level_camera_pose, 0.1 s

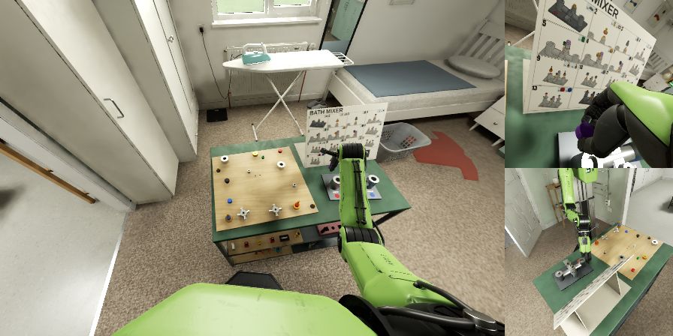R 372 614 477, 0 100 0, 53 0 85, 20, tips 15 27 124, 23 63 125, 6 62 125, -10 43 56. Base. Camera 734, 0 80 60, 100 0 0
R593653369500600500553500585020t500500500i500500500m500500500r500500500 B500500500

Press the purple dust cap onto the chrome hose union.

R593653369500600500553500585005t501518495i499491498m499491497 B500500464
